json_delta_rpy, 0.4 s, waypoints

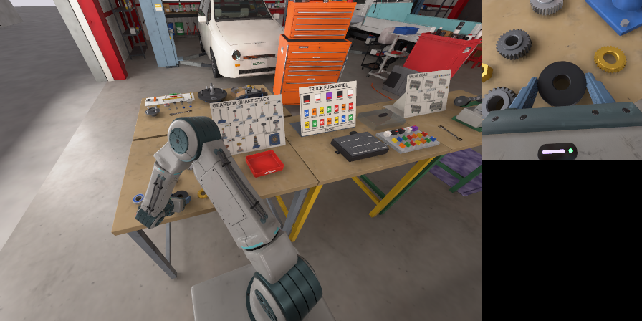R 546 228 26, 68 -35 -65, -45 -89 0, 76. Camera 2 124 723, 68 -24 -69, -33 -95 0

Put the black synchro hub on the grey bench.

{"arm": {"position": {"x": -1.1, "y": -0.9, "z": -7.6}, "rotation": {"roll": 0.0, "pitch": 0.0, "yaw": 0.4}, "grip": 0.59}}
